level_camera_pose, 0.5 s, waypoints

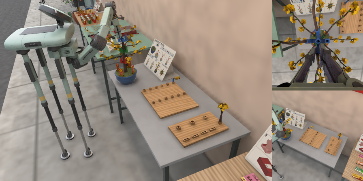R -203 612 1803, 14 99 4, 30 0 -95, 12. Base. Camera 1070, -5 56 83, 100 8 0
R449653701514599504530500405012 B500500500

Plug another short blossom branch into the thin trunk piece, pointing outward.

R451652700514599504530499405000
